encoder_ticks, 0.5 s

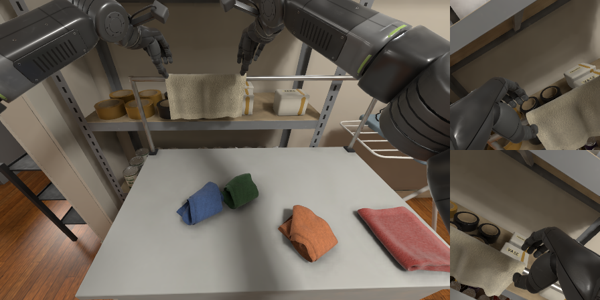R joints 127 8 -95 40 86 -56 37, 760 -53 1163, 33 20 -92, 94 2 34, 47, tips 15 17 124, 21 79 125, 4 80 125, -12 78 122, -28 80 109. L joints 124 30 -89 62 73 -53 42, 749 175 1163, 44 -18 -88, -89 -1 -45, 48, tips 15 -15 125, 21 -78 126, 4 -78 126, -12 -78 122, -27 -80 109. Torso joints 181. Base. Head 0 27. Camera 172 1 1277, 80 0 -60, 0 -100 0
3488,2141,968,2500,3026,1409,2474,47,15,17,124,21,79,125,4,80,125,-12,78,122,-28,80,109,3454,2387,1038,2755,2881,1444,2522,48,15,-15,125,21,-78,126,4,-78,126,-12,-78,122,-27,-80,109,181,0,0,2048,2047,2355

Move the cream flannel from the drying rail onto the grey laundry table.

3450,2093,986,2405,3045,1398,2417,46,15,16,124,21,78,125,4,78,125,-12,78,122,-27,80,109,3421,2369,1037,2731,2869,1465,2522,46,15,-16,125,21,-77,126,4,-76,125,-12,-78,122,-27,-80,109,181,0,0,2048,2047,2356
